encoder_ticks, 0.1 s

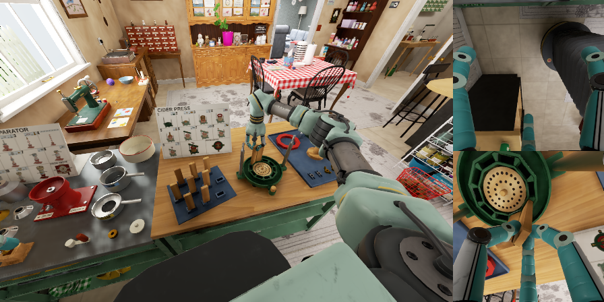R joints 79 44 -79 69 -137 113 140, 580 -369 162, -4 -4 -100, 89 45 -5, 7, tips 0 -20 148, 6 3 146, -7 3 147. L joints 102 80 -69 131 -126 148 -73, 293 379 363, 0 0 -100, 36 -93 0, 142, tips 0 82 147, 71 -41 147, -71 -41 147. Torso joints 429. Base. Head -22 43. Camera 103 -30 669, 68 -27 -69, -37 -93 0
2948,2546,1144,2830,493,3339,3641,7,0,-20,148,6,3,146,-7,3,147,3211,2960,1260,3539,616,3732,1214,142,0,82,147,71,-41,147,-71,-41,147,429,0,0,2048,1802,2539

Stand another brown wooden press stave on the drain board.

2928,2542,1150,2824,492,3320,3648,0,0,-9,143,-2,-3,141,1,-3,143,3211,2960,1260,3539,615,3732,1214,142,0,82,147,71,-41,147,-71,-41,147,429,0,0,2048,1803,2539
